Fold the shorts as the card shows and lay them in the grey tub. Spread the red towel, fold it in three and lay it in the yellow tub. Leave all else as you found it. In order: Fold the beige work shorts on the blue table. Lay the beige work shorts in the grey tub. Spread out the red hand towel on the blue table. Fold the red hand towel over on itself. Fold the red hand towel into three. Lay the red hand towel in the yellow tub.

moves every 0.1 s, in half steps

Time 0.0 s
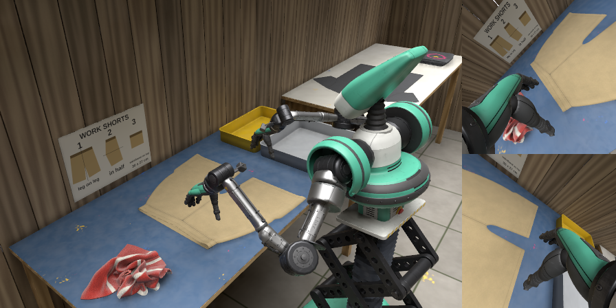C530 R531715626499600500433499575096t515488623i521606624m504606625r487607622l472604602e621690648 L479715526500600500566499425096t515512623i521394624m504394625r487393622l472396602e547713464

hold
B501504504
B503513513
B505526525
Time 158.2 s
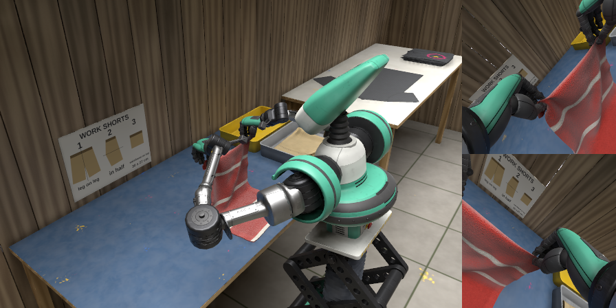C530 R512701625474595518421469552001t514536625i522551626m502552627r487547622l472549610e612701640 L477701581487595528540531414000t517463624i522448626m502450626r488453622l472451609e482682464

R479524515497500497500 L479524517496502499500
R479524517497500497500 L476524519
R478526519499500498500 L476526519496502499500
R476526519499502498500 L475528518496502499500
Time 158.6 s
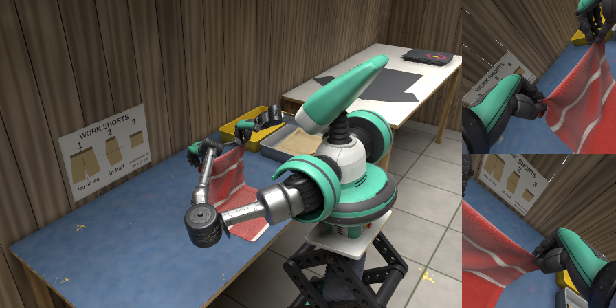C530 R507707628477596516420472553001t514536625i522551626m502552627r487547622l472549610e611702639 L472707585489596525539528412000t517463624i522448626m502451626r488453622l472451609e481684468

R476528519497502497500 L474528520496502499500
R476528521497500497500 L472528520496502499500
R476530521497500495500 L474530520496504499500
R474530520 L474530520497504497500
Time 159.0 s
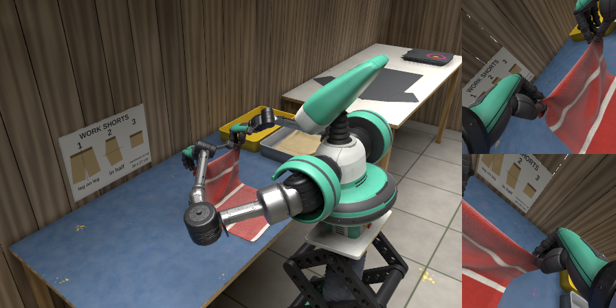C530 R502713632480597513419476554001t514536625i522550626m502552627r487547622l472549610e608704638 L466713590490597523537525411000t517463624i522448626m502451626r488453622l472451609e480687473

R474532520499502498500 L474532522495504497500
R474532520497502495500 L472532521494504498500
R475532522497502495500 L474532522494504498500e497502526
R474532522497502495500 L474534520494504498500
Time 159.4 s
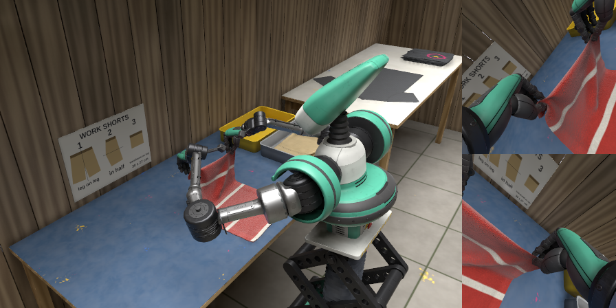C530 R496720637483598512419480555001t514536625i522550626m502552627r487547622l472549610e604705636 L460720594493598519535520409000t517463624i522448626m502451626r488453622l472451609e480688479

R474534520497502495500 L474534520494504498500
R476534521497502497500e483500495 L474534522494504498500
R475534522497502497500 L474532522494504498500
R475532522497502495500 L474532522494504498500
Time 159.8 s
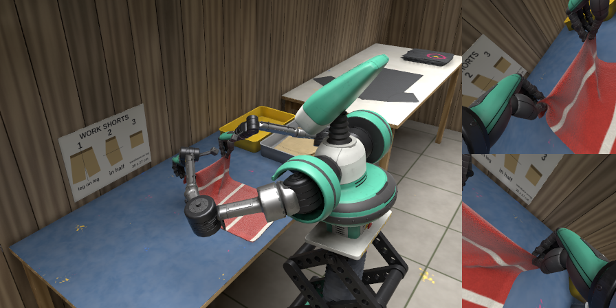C530 R491728641487599509419484557001t514536625i522550626m502552627r487547622l472549610e600706635 L455728599496599515532515407000t517463624i522448626m502451626r488453622l472451609e480690486

R476534521497502495500 L472532520496504499500
R476532521497502495500 L474532520496506499500
R476530521497502495500 L474532520494506500500
R476530521497502497500 L474530520494506500500
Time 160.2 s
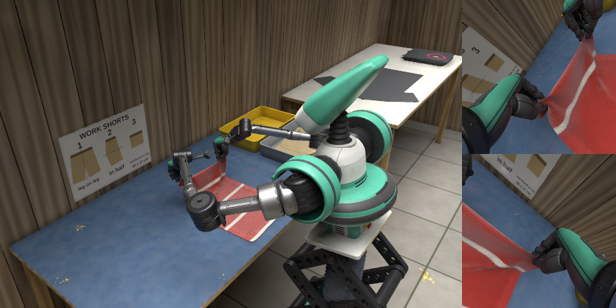C530 R485735645491599507420489558001t514536625i522550626m502552627r487547622l472549610e594706633 L449735603497599511528511405000t517463624i522448626m502451626r488453622l472451609e480692494

R478530521497502497500 L476528519494506498500
R478528519497502495500 L476528519494506498500
R479528517497502495500 L476528519494506500500
R481528518497502497500 L477526517496506501500
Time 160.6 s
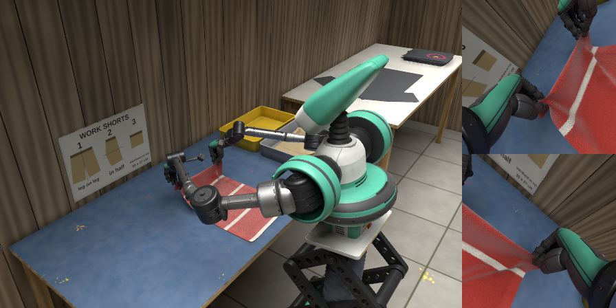C530 R480742649495600504420493560001t514536625i522550626m502552627r487547622l472549610e588706630 L444742608499600507524507403000t517463624i522448626m502451626r488453622l472451609e482693504

R483526516497502497500 L477526515496506499500
R484524514499502498500 L480526513496506499500
R486524515499502496500 L482524514496506501500
R486524513499502496500 L484522512496506501500
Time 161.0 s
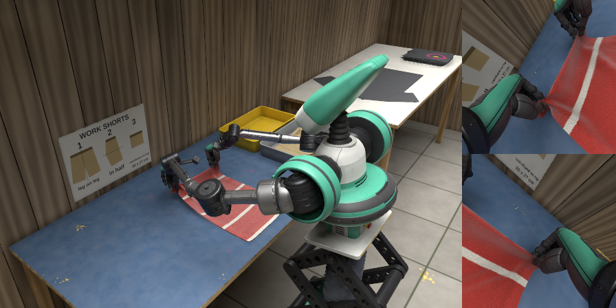C530 R477748652497600502421497561001t514536625i522550626m502552627r487547622l472549610e583705627 L440748611500600504519504402000t517463624i522447626m502451626r488453622l472451609e486693514

R486522513499502498500 L484522512496504501500
R491520512499502498500 L485520510496504499500
R494518509499502498500 L488518507496504499500
R494518507 L492514506
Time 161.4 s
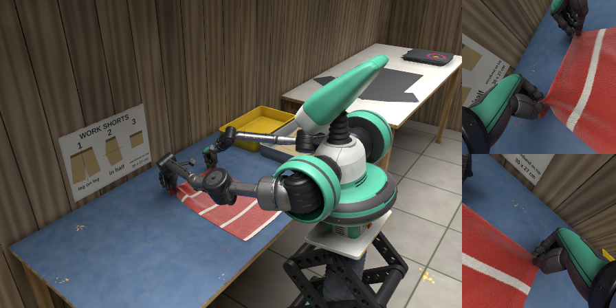C530 R474752654499600500421499562001t514536625i522550626m502552627r487547622l472549610e578704624 L437752613501600501516501401000t518463624i522447626m502452626r488453622l472451609e492691526

R494514507500502500500 L495512503498502501500
R499508504 L498506499
hold
L499500498
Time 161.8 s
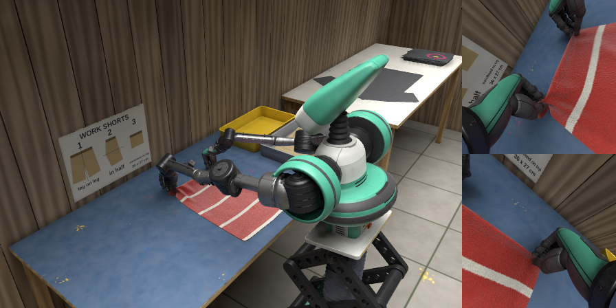C530 R473754655500600500422500562001t514536625i522550626m502552627r487547622l472549610e577704623 L436754614500600500515500401000t518463624i522447626m502452626r488453622l472451609e496688533

hold
Rt506541479 Lt503462480i496526487
Rt504527489i498489495m502497497r499510502l497508502 Lt501476489i498514494m502503497r499495500l497492503
Rt501496499i500514501m501516500r499524502l497522503 Lt498506500i499488501m500481502r496474502l497479503
Rt501475500i500531500m501527500r498537501l499532501 Lt497526501i500472500m501466501r498465501l499468501
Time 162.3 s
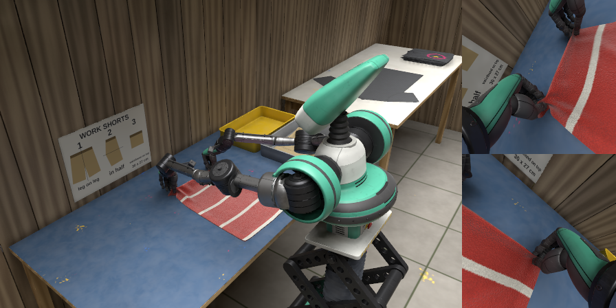C530 R474755655500600500422500562003t515537624i521553626m503556626r486556623l469558612e577704623 L436754614500600500515500401003t518463624i523445627m502446626r486446622l469442612e496688533

Rt500469500i500534499m502530499r501525499l502527499 Lt497531500i498469498m501471499r499469500l502474499
Rt500472499m501519498r502512498 Lt498527500i498478498m502484498r502483498l502483498
Rt500489499i499510499m501509499r502506498l503508498 Lt500511499i499490498m502491498r502493498l502491498
Rt500498500i500501500l502505498 Lt500502500m501495500l502495499
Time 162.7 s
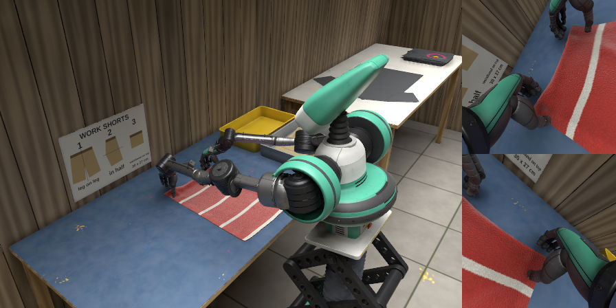C530 R474755655500600500422500562064t515507624i521586625m504584625r488582622l471585611e577705623 L436754614500600500515500401062t515493624i521415625m504418625r487415622l471415610e496688533

Li500499500
Ri500499500r500502500
Rt500501500 Ll500499499
Ll500498499
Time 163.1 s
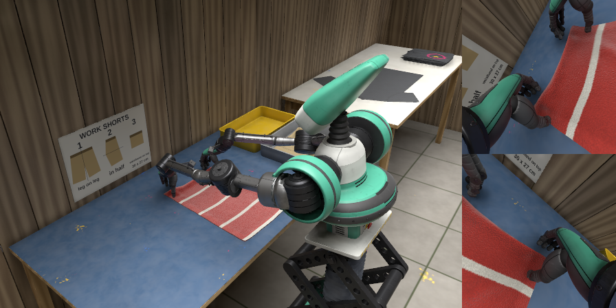C530 R474755655500600500422500562063t515508625i521585625m504585626r488586622l473588609e577705623 L436754614500600500515500401063t515492625i521414625m504414625r487414621l472412610e496688533

hold
hold
Ll499497499
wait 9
R500498500 L500498500
R500490500 L498490499e488506482
R500482500 L499482498500498500500e474510464
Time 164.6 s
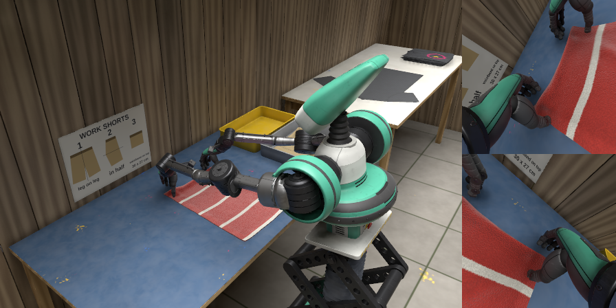C530 R474754655500600500422500562062t515508624i521585625m504585626r488586622l473588609e577704623 L436753614500600500515500401063t515492625i521414625m504414625r487414621l473414610e495688532

R500474500 L500476494
R502466499 L500468494500496500500
R505464497499500498500 L503466490500494500500
R507462498 L506462487500494500500
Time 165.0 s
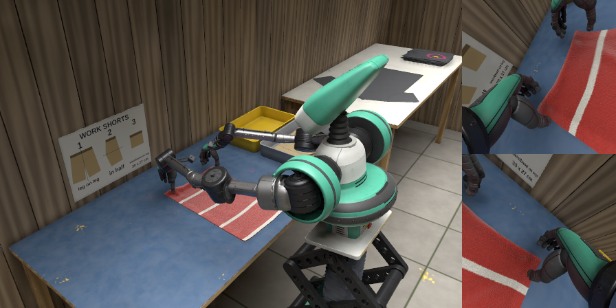C530 R474747655500600500422500563062t515508624i521585625m504585626r488586622l473588609e578703625 L436747612500600500518500402063t515492625i521414625m504414625r487414621l473414610e489689523

R510462492500498500500e512488516 L509464482500494500500
R516464488 L512466476500494500500
R523470483500496500500 L518470472500494500500
R526476480500492500500 L522476471500492500500
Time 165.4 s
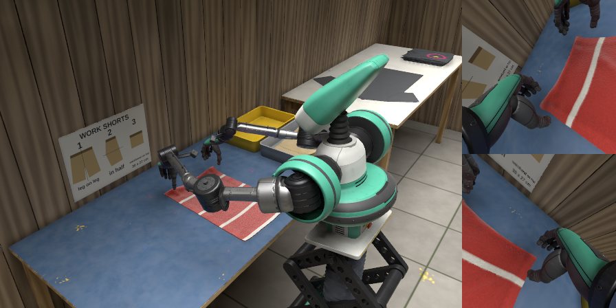C530 R477740652500600500421500561062t515508624i521585625m504585626r488586622l473588609e581701628 L439740607499600500522500403063t515492625i521414625m504414625r487414621l473414610e484689511

R526480478500492500500 L522480471501494498500
R526484478499494498500 L524482471501494498500
R524486479499494498500 L522484473500494500500
R522486481500494500500 L519488474500496500500
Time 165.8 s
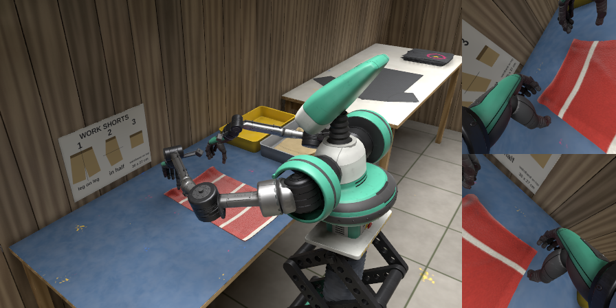C530 R483736648501600500418500557062t515508624i521585625m504585626r488586622l473588609e587703631 L444736601499600500528500404063t515492625i521414625m504414625r487414621l473414610e481689500

R521490485500494500500 L516490479
R516492488 L513492483501498498500
R508496494
L503498497
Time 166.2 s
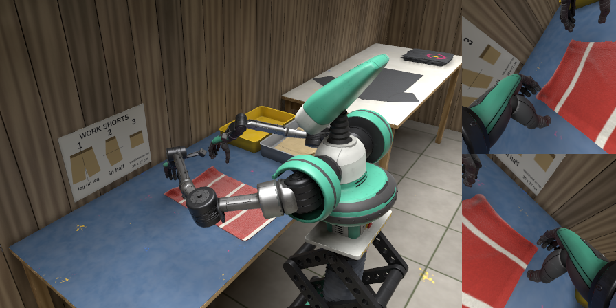C530 R486735645500600500416500555062t515508624i521585625m504585626r488586622l473588609e590704632 L446735598500600500529500404063t515492625i521414625m504414625r487414621l473414610e480689495

R500500500
R500498500500498500500
hold
hold
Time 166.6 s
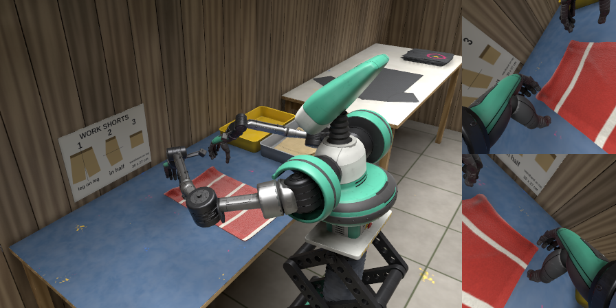C530 R486735645500600500416500554062t515508624i521585625m504585626r488586622l473588609e590704632 L446735598500600500529500404063t515492625i521414625m504414625r487414621l473414610e480689495

R503502497 L504502499500494500500e497494495
R508506492500502500500 L509506496500488500500
R511510488 L512510495500484500500
R512512487500502500500 L514510493500482500500
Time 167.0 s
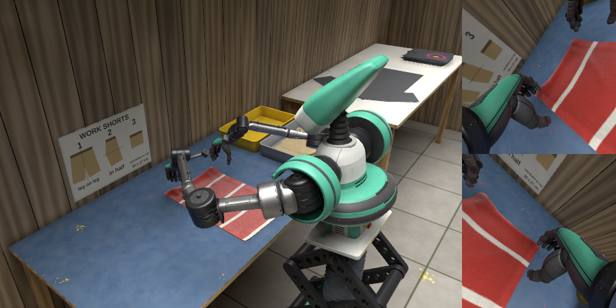C530 R487736644500600500416500555062t515508624i521585625m504585626r488586622l473588609e592705632 L448736597500600500538500407063t515492625i521414625m504414625r487414621l473414610e479688493

R515514483498502499500 L517512492500478500500
R517514484498504499500 L519516492499476502500
R517518482 L520518493500474500500
R517522482500502500500 L521520491500474500500
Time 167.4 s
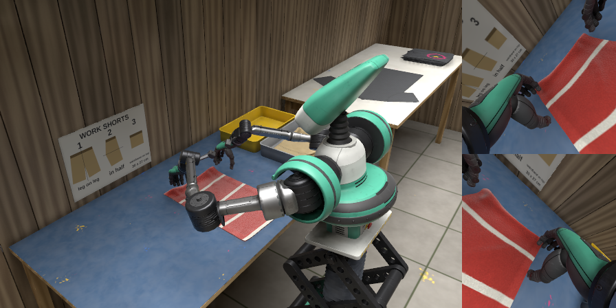C530 R491740640500600500418500557062t515508624i521585625m504585626r488586622l473588609e595707632 L452740595500600500554500416063t515492625i521414625m504414625r487414621l473414610e480690491

R517524482500502500500 L521524491500474500500
R517528482500502500500 L521530491500476500500
R512532485e516508500 L517534492500482500500
R509536488 L512536493500490500500
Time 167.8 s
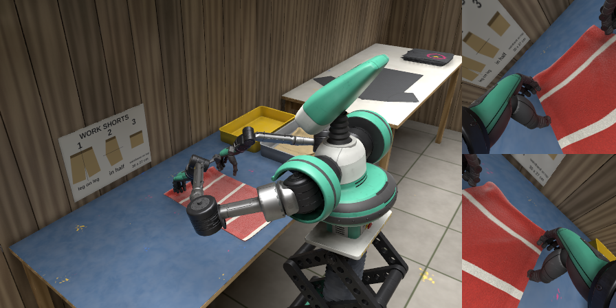C530 R494746637500600500418500558062t515508624i521585625m504585626r488586622l473588609e599710632 L456747593500600500567500426063t515492625i521414625m504414625r487414621l473414610e480693490

R508534494 L509534496500494500500
R505532495 L507530498500496500500
R503524497 L504526499
R503520497 L502520499500498500500
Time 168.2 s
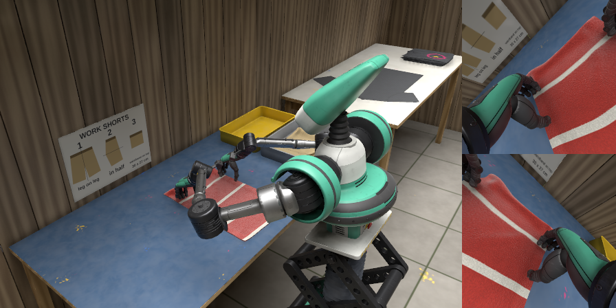C530 R495752636500600500418500558062t515508624i521585625m504585626r488586622l473588609e600712631 L457752593500600500568500427063t515492625i521414625m504414625r487414621l473414610e481696490

R501512498 L501510498
hold
L500500500
Le498492501
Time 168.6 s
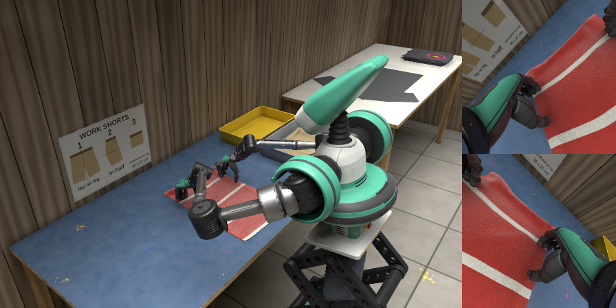C530 R495754635500600500418500558062t515508624i521585625m504585626r488586622l473588609e600713631 L457754593500600500569500428063t515492625i521414625m504414625r487414621l473414610e482697490

hold
hold
hold
R500502500 L500502500
R500504500 L500504500
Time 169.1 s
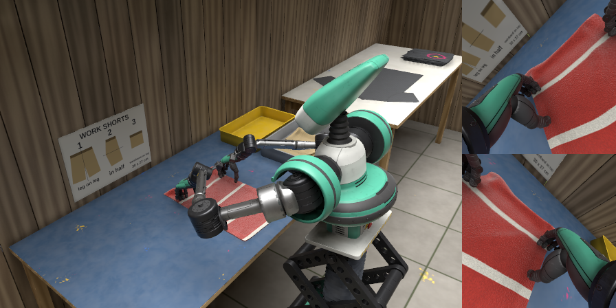C530 R495754636500600500418500558062t515508624i521585625m504585626r488586622l473588609e600713631 L457754593500600500569500428063t515492625i521414625m504414625r487414621l473414610e481696490

R502506501 L502506501
R502506501 L501506498
R500506500 L501506498
R501506498 L500506500
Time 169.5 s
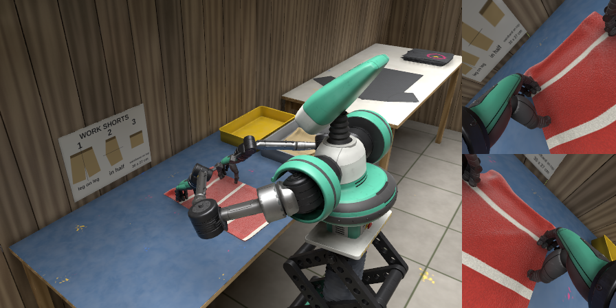C530 R495756636500600500418500558062t515508624i521585625m504585625r488586622l473588609e601713631 L457756593500600500569500428063t515492625i521414625m504414625r487414621l473414610e482696490

R501506498 L500506500
R500508500 L500508500
L500508500
L500508500
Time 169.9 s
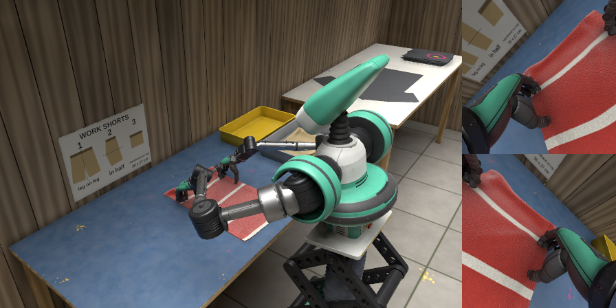C530 R495756636500600500418500558062t515508624i521585625m504585625r488586622l473588609e601713630 L457757593499600500569501428063t515492625i521414625m504414625r487414621l473414610e482697490

L500508500
R500508500
L501508498
Rm500501500
Ri500501500
hold
Rt500503500i500497500m500498500r500497500l500496500 Lt500498500i500503500m500503500r500503500l500498499
Rt500505500i500495500m500495500r500495500l500494500 Lt500495500i500505500m500505500r500505500l500500499
Li500505500r500505500
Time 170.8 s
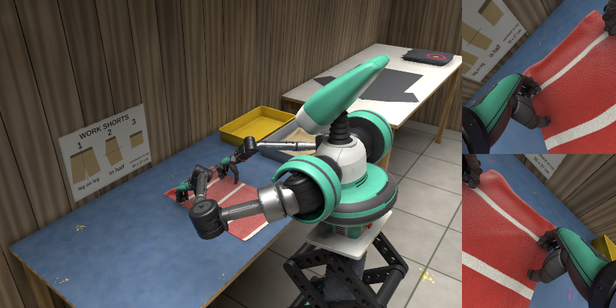C530 R495756636500600500418500558059t515509624i521583625m504583625r488583622l473583609e601714630 L457757593499600500569501428060t515491624i521417625m504417625r487418621l474416611e482697490

Rt500505500i500495500m500495500r500495500l500495500 Li500505500m500505500r500505500l499499499
Rt500505500i500495500m500495500r500495500l500495500 Lt500495500i500505500m500505500r500505500l499498499
Ri500495500r500495500l500495500 Li500505500m500505500r500505500l499497498
Rt500505500i500495500m500496501r500495500l500495500 Lt500495500i500505500m500505500r500505500l499492498
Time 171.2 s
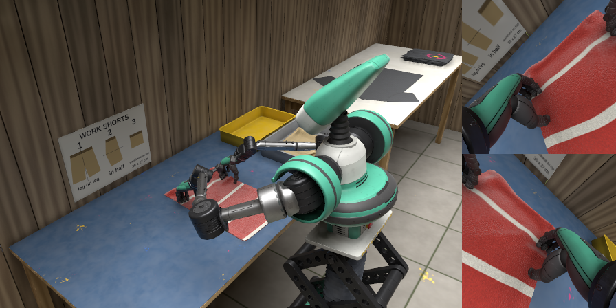C530 R495756636500600500418500558051t515512624i521579625m504579625r488577622l473578609e601714630 L457757593499600500569501428053t515489624i521422625m504422625r487424621l474418611e482697490

Rt500505500i500495500m500496501r500495500l500495500 Lt500495500i500505500m500505500r500505500
Ri500495500m500496500r500495500l500495500 Li500505500m500505500r500505500
Rt500505500i500495500m500495500r500495500l500495500 Lt500495500i500505500m500505500r500504500
Rt500505500i500495500m500495500r500495500l500495500 Lt501495500i500505500m500504500r500504500
